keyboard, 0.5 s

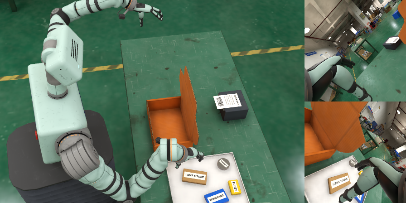R 135 1201 654, 0 100 -1, 92 0 40, 80, tips 13 -7 104, 18 85 105, 3 86 105. L -9 1048 1313, 34 94 2, -94 34 -6, 81, tips 13 10 103, 18 -89 104, 3 -90 105. Base. Camera 2140, 0 78 62, 100 0 0

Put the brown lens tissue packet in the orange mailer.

R> f24 s1 q19 x12 thumb 0 5 1 index 0 -5 0 middle 0 -3 0
